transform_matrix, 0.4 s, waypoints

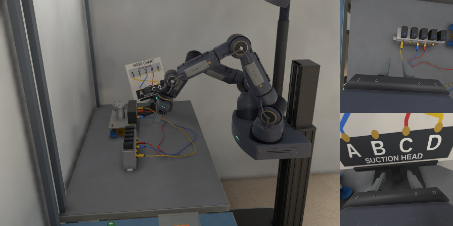R 600 -539 929, 57 -65 -50, -76 -65 -1, 60. L 595 189 1085, 36 1 -93, 2 -100 0, 32. Base. Camera 590 1620 1715, -4 -93 -38, -100 5 -3
right matrix: 0.324 -0.757 0.568 0.600 -0.382 -0.654 -0.653 -0.539 0.865 -0.005 -0.501 0.929; gripper: 0.060
left matrix: 0.932 0.018 0.361 0.595 0.017 -1.000 0.006 0.189 0.361 0.001 -0.932 1.085; gripper: 0.032
base: 0.000 0.000 0.000

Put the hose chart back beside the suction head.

right matrix: 0.324 -0.755 0.570 0.621 -0.382 -0.656 -0.651 -0.563 0.865 -0.006 -0.501 0.910
left matrix: 0.932 0.017 0.361 0.595 0.017 -1.000 0.005 0.189 0.361 0.001 -0.933 1.085
